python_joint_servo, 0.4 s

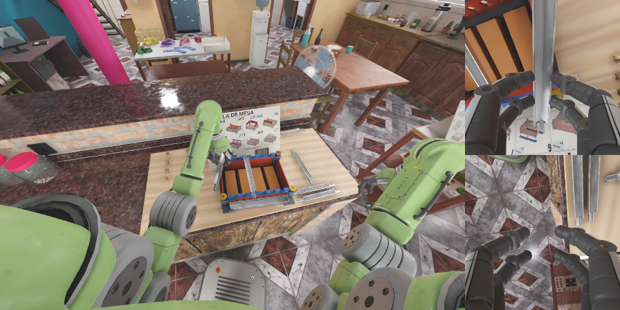R joints 36 -7 90 32 113 156 63, 438 -460 1113, -1 0 -100, 97 25 -1, 31, tips 18 -23 146, 18 24 147, -18 23 146, -18 -23 146. L joints -6 -12 92 38 73 -156 -16, 510 132 1117, 2 -10 -100, 2 100 -10, 17, tips 19 16 145, 18 -17 146, -18 -17 146, -18 16 146. Torso joints 830. Base. Camera 109 12 1671, 62 11 -78, 17 -99 0
right.servo_j([0.633, -0.116, 1.577, 0.556, 1.970, 2.722, 1.091])
right.gripper.move(0.031)
right.move_thumb(0.018, -0.023, 0.146)
right.move_index(0.018, 0.024, 0.147)
right.move_middle(-0.018, 0.023, 0.146)
right.move_ring(-0.018, -0.023, 0.146)
left.servo_j([-0.096, -0.208, 1.605, 0.659, 1.281, -2.729, -0.271])
left.gripper.move(0.017)
left.move_thumb(0.019, 0.016, 0.145)
left.move_index(0.018, -0.017, 0.146)
left.move_middle(-0.018, -0.017, 0.146)
left.move_ring(-0.018, 0.016, 0.146)
torso.move(0.830)
base.move(0.000, 0.000, 0.000)

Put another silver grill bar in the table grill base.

right.servo_j([0.633, -0.116, 1.583, 0.551, 1.967, 2.725, 1.088])
right.move_thumb(0.018, -0.024, 0.146)
right.move_index(0.018, 0.024, 0.146)
left.servo_j([-0.259, -0.192, 1.559, 0.660, 1.181, -2.582, 0.070])
left.gripper.move(0.003)
left.move_thumb(0.019, -0.009, 0.132)
left.move_index(0.018, 0.020, 0.124)
left.move_middle(-0.018, 0.020, 0.124)
left.move_ring(-0.018, -0.021, 0.124)
torso.move(0.829)
